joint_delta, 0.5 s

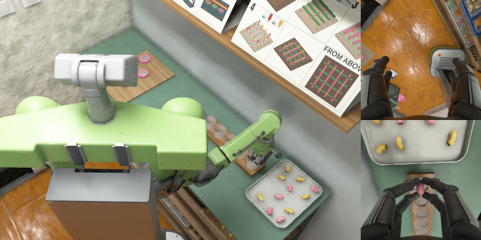R joints 58 -30 81 59 125 141 -63, 277 -509 92, 0 -1 -100, -64 77 0, 2, tips 19 -9 145, 18 9 146, -18 10 146, -18 -10 146. L joints 36 -37 60 91 64 -153 118, 316 369 67, 0 0 -100, 0 -100 0, 126, tips 18 74 147, 18 -74 147, -18 -74 147, -18 74 147. Torso joints 732. Base. Camera -518 -216 1333, 63 3 -78, 2 -100 -1

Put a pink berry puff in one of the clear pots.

R458522459508515480553498t500507497i500488495m500489495r500511495 L501500500500500500500500 B500500500
